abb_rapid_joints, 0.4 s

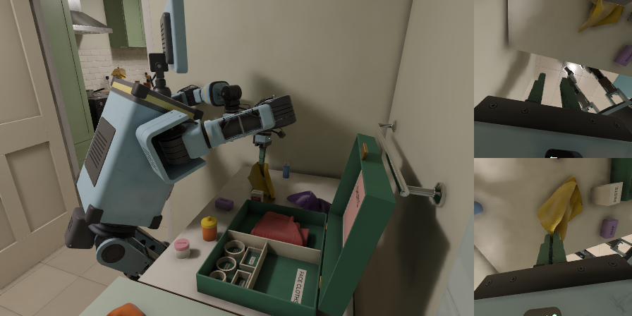R joints 136 27 -112 94 -69 84 118, 494 -143 936, -16 -9 -98, -81 -55 19, 4. L joints 126 17 -83 101 -81 97 30, 447 22 1014, 1 0 -100, -82 -58 -1, 29. Torso joints 395. Base. Camera -236 -1012 1389, 53 77 -36, 82 -57 0
T_ROB_R: MoveAbsJ [135.6,26.6,-112.4,94.4,-68.8,84.4,117.6], vmax, fine, tool0;
T_ROB_R: g_MoveTo 3.8;
T_ROB_L: MoveAbsJ [125.8,17.2,-83.0,100.9,-81.0,97.4,29.9], vmax, fine, tool0;
T_ROB_L: g_MoveTo 29.1;
Set_torso [395.4];
Set_base [0.0,0.0,0.0];

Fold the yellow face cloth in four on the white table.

T_ROB_R: MoveAbsJ [126.7,13.2,-115.1,72.0,-67.0,87.6,108.6], vmax, fine, tool0;
T_ROB_R: g_MoveTo 0.0;
